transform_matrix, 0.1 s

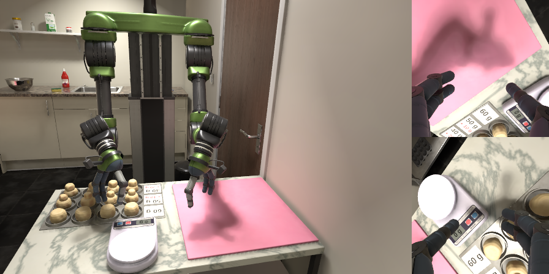R 611 -152 110, 37 -2 -93, -64 -73 -24, 66, tips 0 -42 145, 12 41 147, -12 41 147. L 642 126 111, 0 0 -100, 70 -71 0, 80, tips 0 49 145, 12 -48 146, -12 -48 147. Base. Camera 1361 -34 563, -92 22 -32, 22 97 4
right matrix: 0.674 -0.639 0.369 0.611 -0.683 -0.731 -0.019 -0.152 0.282 -0.239 -0.929 0.110; gripper: 0.066; thumb: 0.000 -0.042 0.145; index: 0.012 0.041 0.147; middle: -0.012 0.041 0.147
left matrix: 0.710 0.704 -0.001 0.642 0.704 -0.710 0.003 0.126 0.002 -0.003 -1.000 0.111; gripper: 0.080; thumb: 0.000 0.049 0.145; index: 0.012 -0.048 0.146; middle: -0.012 -0.048 0.147
base: 0.000 0.000 0.000

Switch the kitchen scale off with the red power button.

right matrix: 0.664 -0.602 0.444 0.648 -0.668 -0.744 -0.010 -0.103 0.336 -0.290 -0.896 0.109
left matrix: 0.710 0.704 0.000 0.642 0.704 -0.710 0.002 0.126 0.001 -0.001 -1.000 0.111; gripper: 0.081
